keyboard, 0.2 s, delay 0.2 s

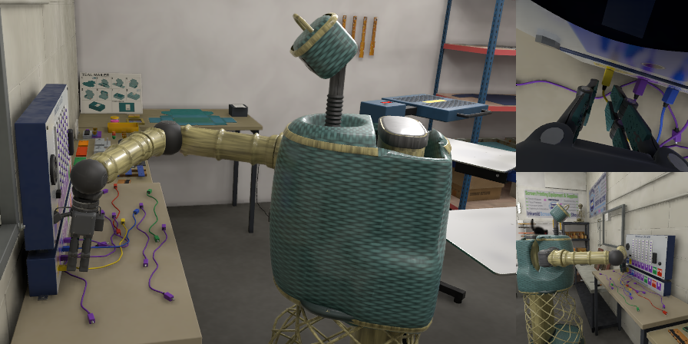R -427 635 1190, -15 99 -4, -26 0 97, 24. Base. Camera 694, 2 30 95, 100 -5 0

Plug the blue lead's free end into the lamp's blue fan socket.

> d15 r11 w38 e9
